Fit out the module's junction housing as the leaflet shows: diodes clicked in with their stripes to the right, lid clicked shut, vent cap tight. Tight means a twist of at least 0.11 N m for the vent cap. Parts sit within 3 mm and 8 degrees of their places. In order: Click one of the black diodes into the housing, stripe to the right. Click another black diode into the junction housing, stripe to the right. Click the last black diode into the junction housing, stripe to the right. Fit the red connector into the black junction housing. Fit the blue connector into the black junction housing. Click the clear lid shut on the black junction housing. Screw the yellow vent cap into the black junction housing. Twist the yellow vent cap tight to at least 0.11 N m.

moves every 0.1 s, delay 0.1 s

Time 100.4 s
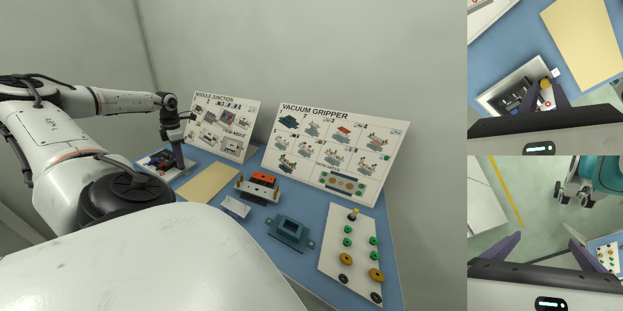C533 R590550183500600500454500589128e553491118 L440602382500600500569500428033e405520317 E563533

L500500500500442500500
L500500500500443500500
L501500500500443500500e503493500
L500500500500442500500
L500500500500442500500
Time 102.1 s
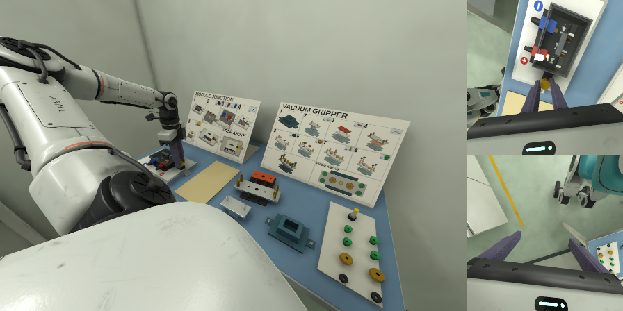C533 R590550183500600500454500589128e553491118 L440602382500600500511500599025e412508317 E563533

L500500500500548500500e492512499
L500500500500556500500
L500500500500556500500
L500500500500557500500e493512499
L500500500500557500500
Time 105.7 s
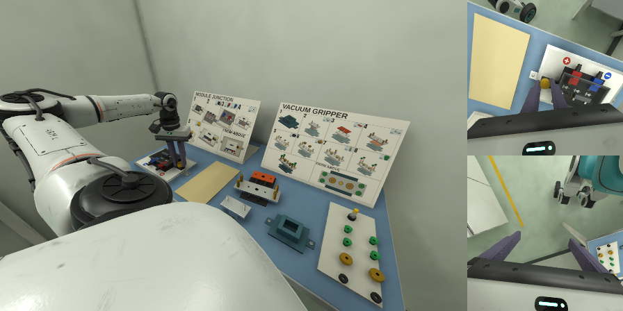C533 R590550183500600500454500589128e553491118 L440603382500600500401500515025e403527316 E563533

L499500500500522501500
L499500500500513501500
L499500500500505500500
hold
hold
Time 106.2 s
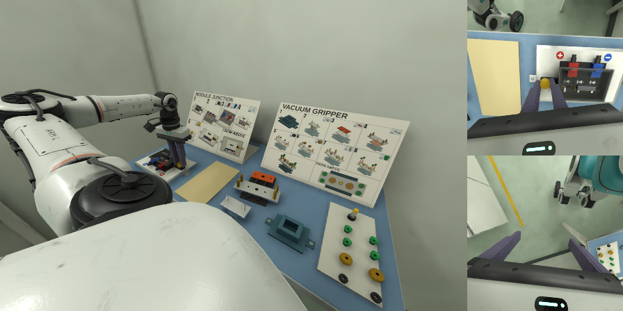C533 R590550183500600500454500589128e553491118 L440602382500600500408500539025e403528317 E563533

L499500500500500500510
L499500500500500500508
hold
hold
hold
hold
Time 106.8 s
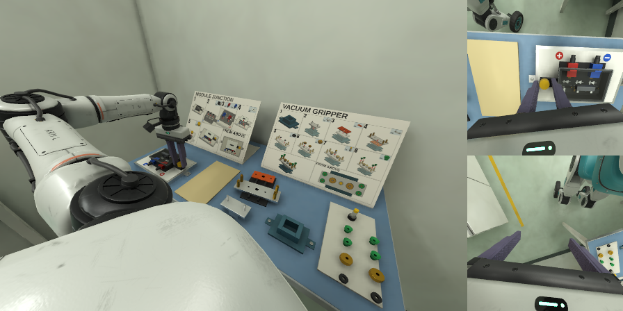C533 R590550183500600500454500589128e553491118 L440603382500600500408500539033e403528317 E563533

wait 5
L501500500
hold
L501500500
hold
hold
L500496500
L500490500e499502499
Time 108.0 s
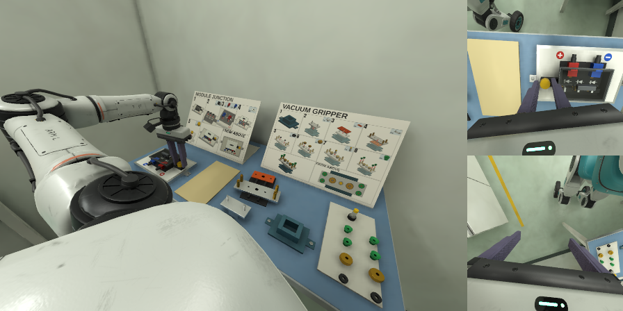C533 R590550183500600500454500589128e553491118 L441602382500600500408500539033e403528317 E563533

L500480500
L499473500500499500540
L497467498500496500540
L494464496500493500540
L489461495500487500539
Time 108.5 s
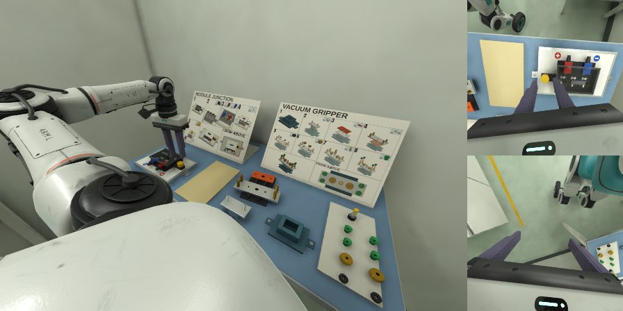C533 R590550183500600500454500589128e553491118 L440589381501600501407500536052e403526316 E563533

L486461493499482500500e498492493
L487469493499483500500
L491480495500488500500
L496491498
hold
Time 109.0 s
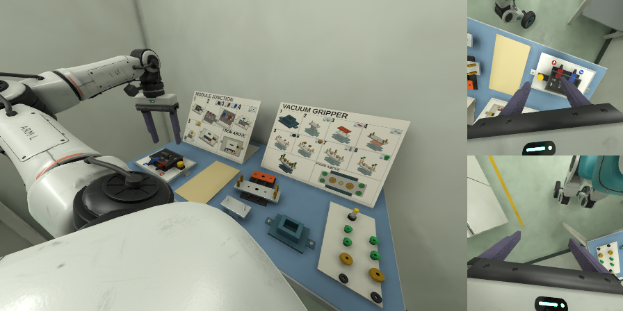C533 R590550183500600500454500589128e553491118 L434572378500600501401500511080e402522312 E563533

hold
L500500500
L500500500500499500500
hold
hold
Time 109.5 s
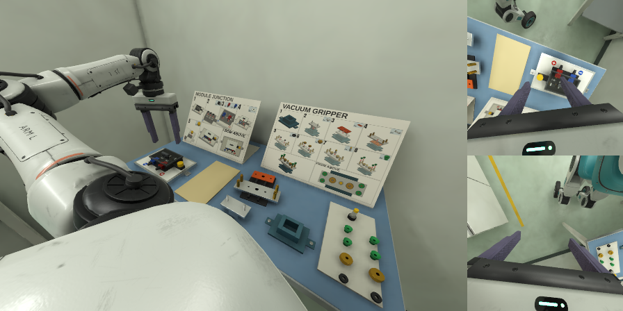C533 R590550183500600500454500589128e553491118 L434572378500600500400500510080e402521312 E563533

hold
hold
hold
hold
hold
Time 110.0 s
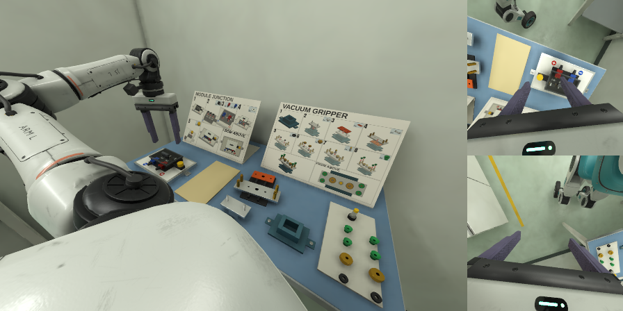C533 R590550183500600500454500589128e553491118 L434572378500600500401500510080e402521312 E563533

hold
hold
hold
hold
hold
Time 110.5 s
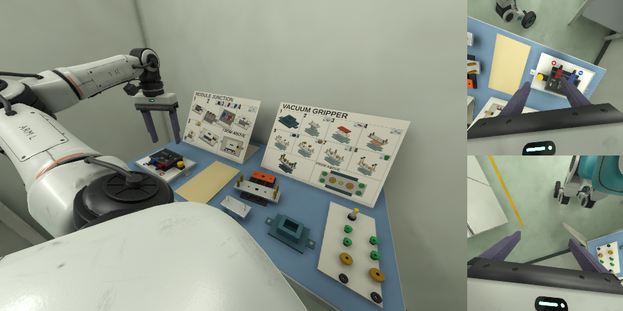C533 R590550183500600500454500589128e553491118 L434572378500600500401500510080e402521312 E563533

done
